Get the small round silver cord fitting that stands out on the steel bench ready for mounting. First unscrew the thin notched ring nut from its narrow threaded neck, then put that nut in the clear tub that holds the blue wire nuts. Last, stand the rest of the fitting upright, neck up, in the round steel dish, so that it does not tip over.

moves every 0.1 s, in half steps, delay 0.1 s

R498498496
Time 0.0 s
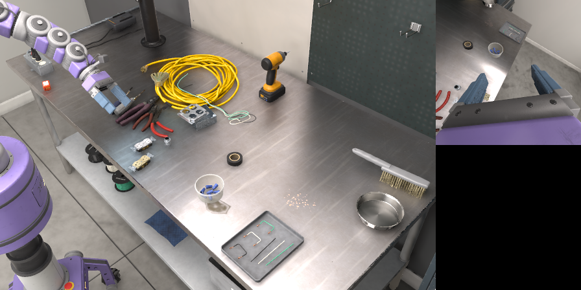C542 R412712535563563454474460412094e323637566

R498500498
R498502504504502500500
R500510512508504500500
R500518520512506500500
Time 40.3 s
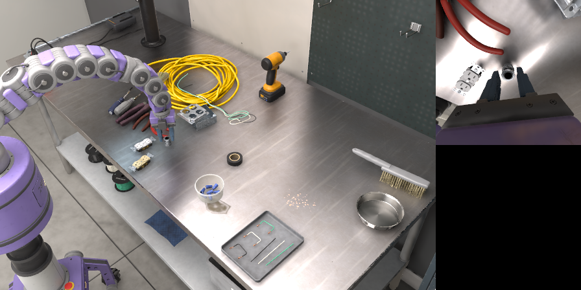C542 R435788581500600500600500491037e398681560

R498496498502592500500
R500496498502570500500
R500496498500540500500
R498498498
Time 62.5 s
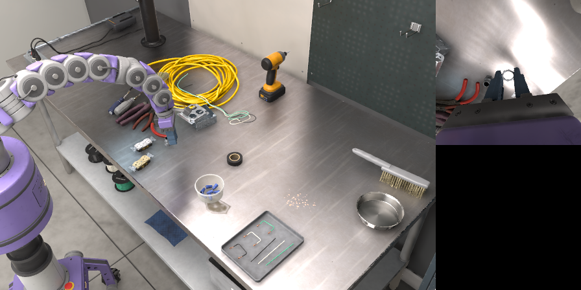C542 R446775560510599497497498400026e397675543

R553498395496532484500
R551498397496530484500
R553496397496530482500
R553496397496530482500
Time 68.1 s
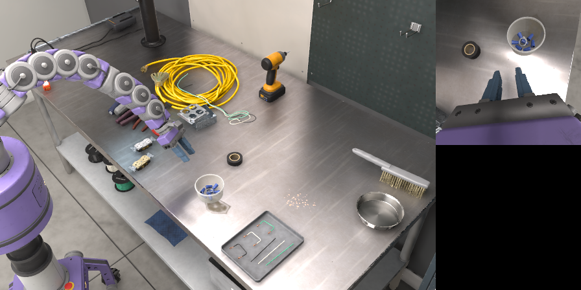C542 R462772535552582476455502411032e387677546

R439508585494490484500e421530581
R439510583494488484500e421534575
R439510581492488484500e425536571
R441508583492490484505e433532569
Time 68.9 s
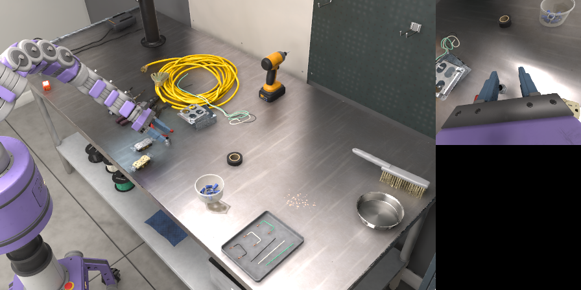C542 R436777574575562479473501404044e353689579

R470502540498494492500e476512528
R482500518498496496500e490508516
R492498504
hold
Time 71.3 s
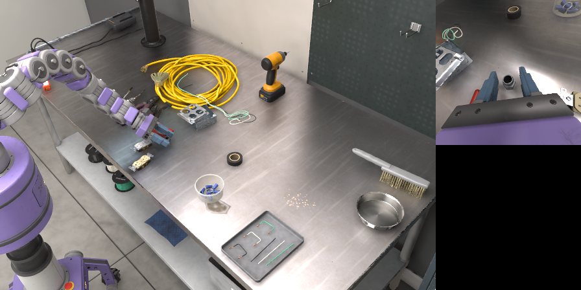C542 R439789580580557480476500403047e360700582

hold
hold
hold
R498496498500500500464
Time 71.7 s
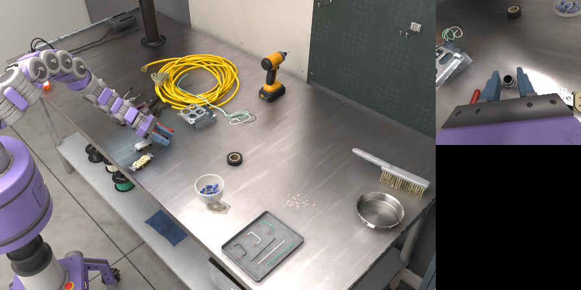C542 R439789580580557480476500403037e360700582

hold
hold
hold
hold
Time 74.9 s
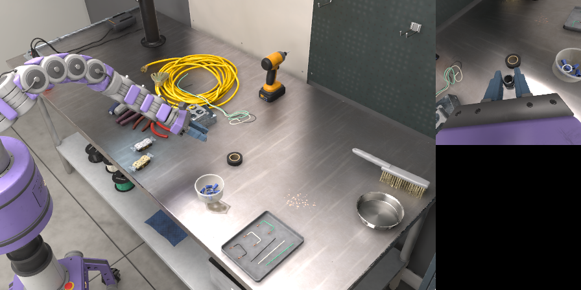C542 R477767559581557488486500401027e387686556

B511488500
R502498492500500500500 B515483500
R500498494 B519477500
B523473500
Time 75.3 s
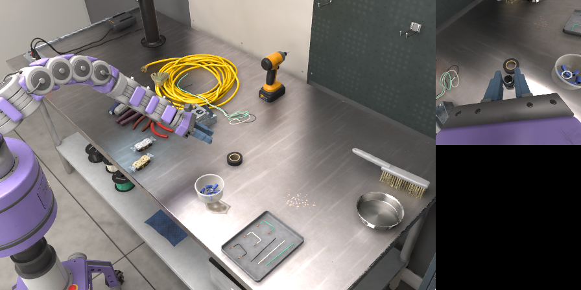C542 R482767556581557488486500401027e392686552

B527469500
B531465500
B534461500
B537458500
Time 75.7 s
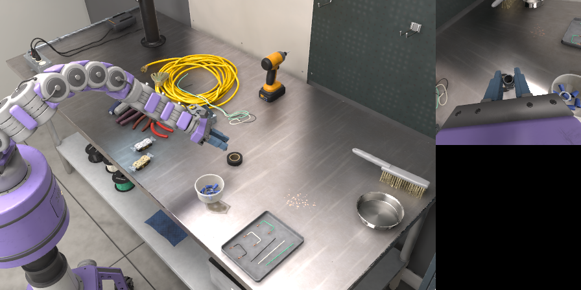C542 R499768544581557488486500401027e407686541

B540454500
B542452499
B543450499
B546447500
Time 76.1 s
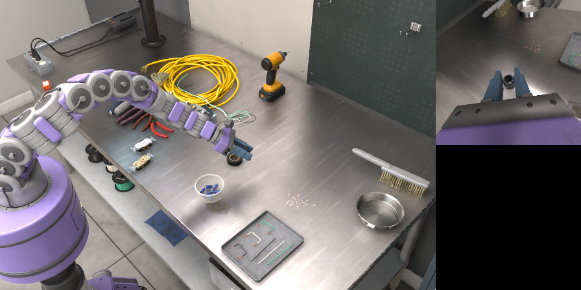C542 R518768530581557488486500401027e428686527

B547446500
B548444500
B548444500
B548445500
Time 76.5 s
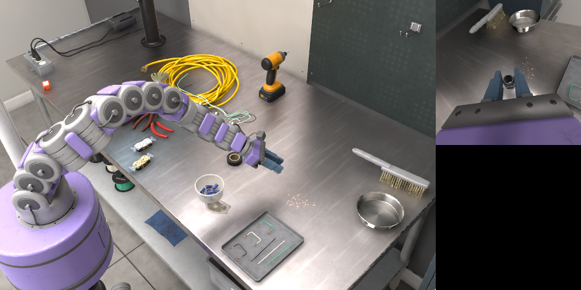C542 R547768511581557488486500401027e453686509

B548445499
B547446499
B546447500
B544449500
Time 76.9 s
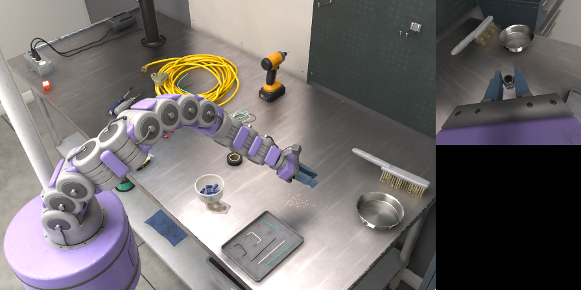C542 R573768492581557488486500401027e479686491

B542452500
B539455500
B536458500
B534460500
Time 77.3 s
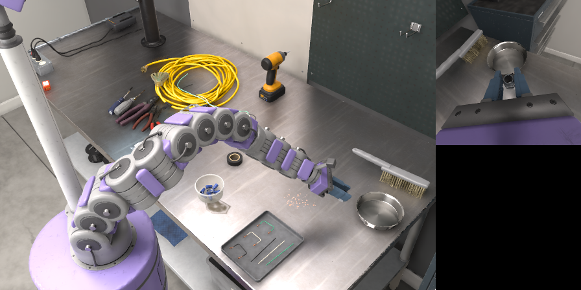C542 R593768478581557488486500401027e502686476

B531464499
B527468499
B524473500
B520478500
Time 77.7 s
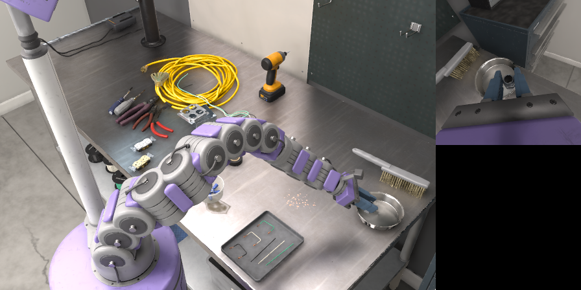C542 R610768466581557488486500401027e519686463

B515483500
B511487500
B507492500
hold
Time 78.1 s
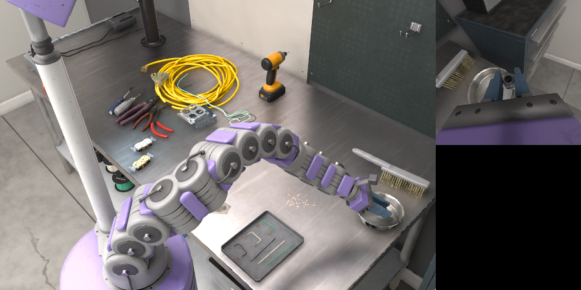C542 R619768459581557488486500401027e528686458

hold
hold
hold
hold
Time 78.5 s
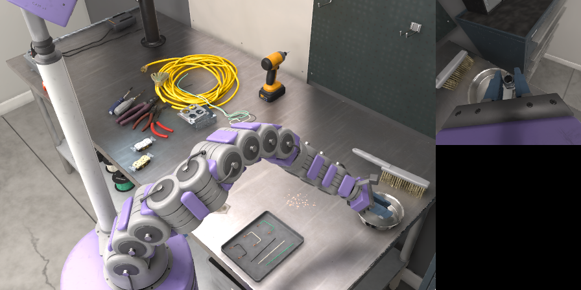C542 R619768460581557488486500401027e528686457

hold
R502510518
R506526542
R511538562
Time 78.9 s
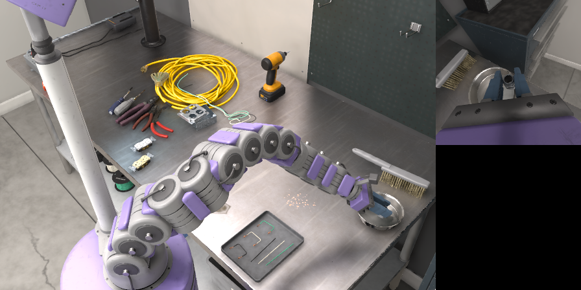C542 R620770462581557488485499401027e529687457

R511542568
R507546548
R504542526
R500530508
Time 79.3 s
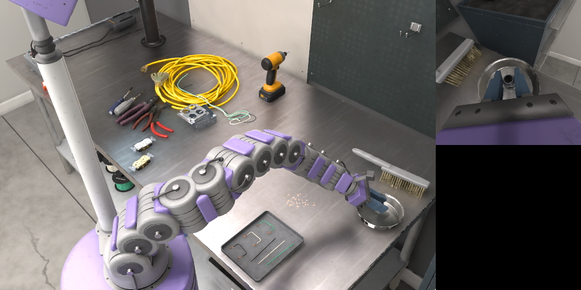C542 R622780474581557488485499401027e534698462

R498520500
R498516498
R498512498
R498506500
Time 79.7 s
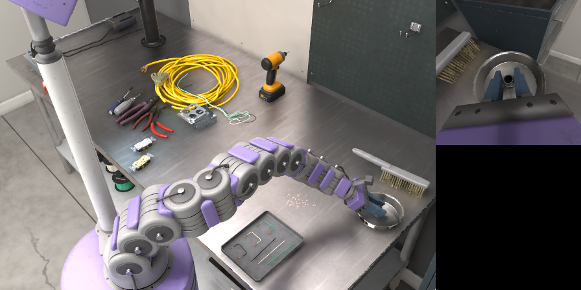C542 R622786475581557488486499401027e536704461

hold
hold
R498504498
R498506498
R498508498
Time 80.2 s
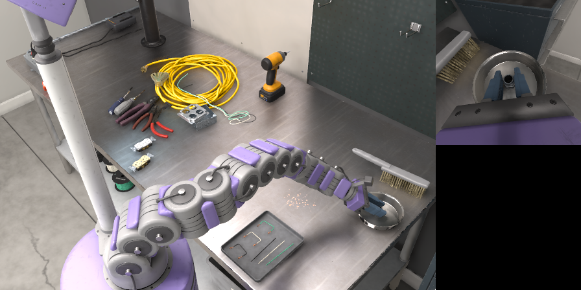C542 R622786475581557488486500401027e536706461

hold
hold
R498506498500500502517
R498500498
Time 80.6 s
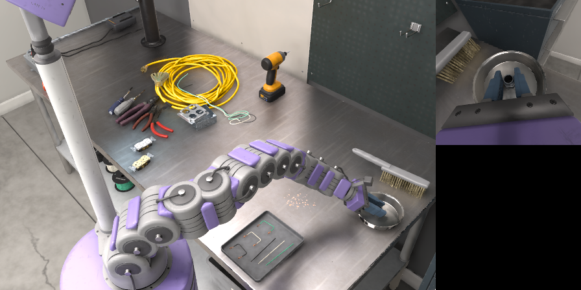C542 R622786475582556488486500401027e536706461

R494478500
R484456500
R478440502
R474438500
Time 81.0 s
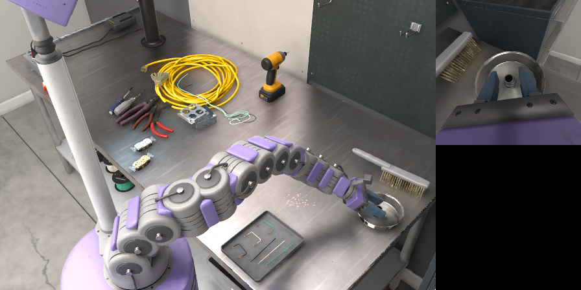C542 R621784475581557488486499401044e534702462

R468434500
R464434502
R468444504
R476462502
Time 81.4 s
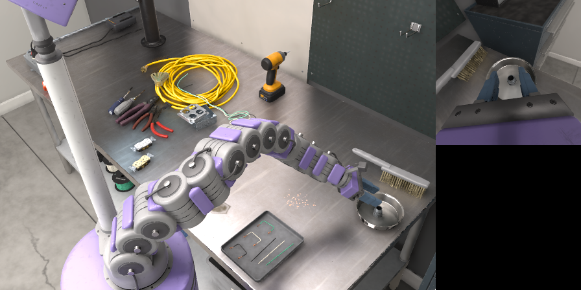C542 R615769476582557488486500401044e526688467

R490478500
hold
R498498496
hold
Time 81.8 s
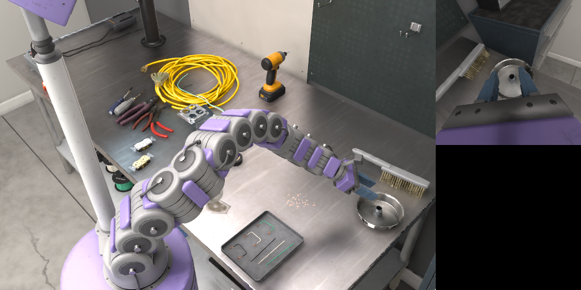C542 R612764477581557488486500401044e523684469

hold
hold
R500498496
R500498494
hold
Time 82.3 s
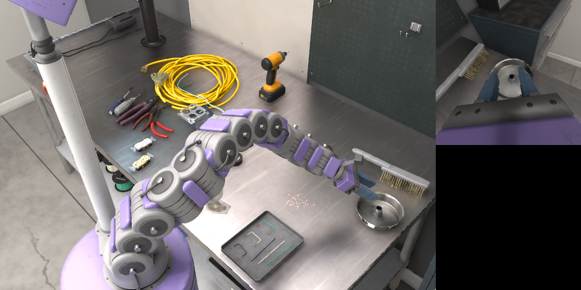C542 R612764477581557488486499401044e523683469

hold
R498496498
hold
hold
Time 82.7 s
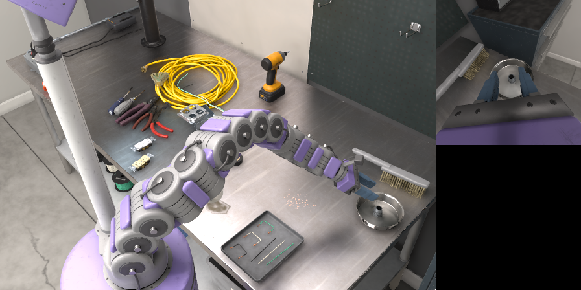C542 R612764476581557488486499401044e523683469

hold
hold
hold
hold
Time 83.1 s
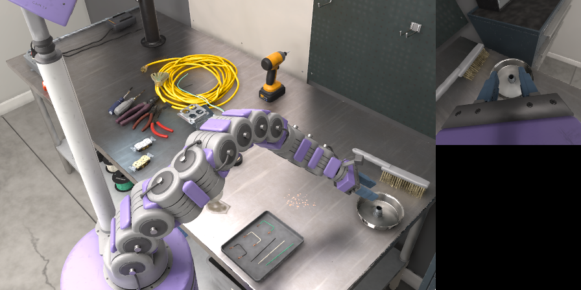C542 R612764476581557488486499401044e523683469

done
